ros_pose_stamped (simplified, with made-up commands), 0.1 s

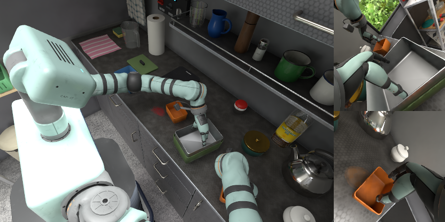R 475 -353 76, -5 7 -100, 56 -82 -9, 36, tips 13 6 105, 13 73 105, 5 37 63. L 490 -98 82, 0 -3 -100, 11 99 -3, 59, tips 15 11 103, 17 -86 105, 5 -36 63. Camera 142 -368 768, 35 52 -78, 85 -53 2
right_pose: {position: {x: 0.4749, y: -0.3527, z: 0.0756}, orientation: {x: -0.954, y: -0.296, z: 0.015, w: 0.040}}
right_gripper: {position: 0.0358}
right_thumb: {thumb_x: 0.0129, thumb_y: 0.0061, thumb_z: 0.1048}
right_index: {index_x: 0.0130, index_y: 0.0725, index_z: 0.1055}
right_middle: {middle_x: 0.0053, middle_y: 0.0366, middle_z: 0.0625}
left_pose: {position: {x: 0.4904, y: -0.0978, z: 0.0823}, orientation: {x: -0.055, y: -0.998, z: 0.017, w: 0.000}}
left_gripper: {position: 0.0594}
left_thumb: {thumb_x: 0.0149, thumb_y: 0.0110, thumb_z: 0.1030}
left_index: {index_x: 0.0169, index_y: -0.0855, index_z: 0.1051}
left_middle: {middle_x: 0.0052, middle_y: -0.0363, middle_z: 0.0626}

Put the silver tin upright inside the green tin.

right_pose: {position: {x: 0.4747, y: -0.3530, z: 0.0756}, orientation: {x: -0.954, y: -0.296, z: 0.015, w: 0.040}}
right_gripper: {position: 0.0359}
right_thumb: {thumb_x: 0.0130, thumb_y: 0.0060, thumb_z: 0.1048}
right_index: {index_x: 0.0130, index_y: 0.0727, index_z: 0.1055}
right_middle: {middle_x: 0.0053, middle_y: 0.0367, middle_z: 0.0630}
left_pose: {position: {x: 0.4898, y: -0.0980, z: 0.0636}, orientation: {x: -0.055, y: -0.998, z: 0.016, w: -0.001}}
left_gripper: {position: 0.0806}
left_thumb: {thumb_x: 0.0151, thumb_y: 0.0297, thumb_z: 0.0926}
left_index: {index_x: 0.0175, index_y: -0.1042, index_z: 0.0966}
left_middle: {middle_x: 0.0053, middle_y: -0.0366, middle_z: 0.0631}
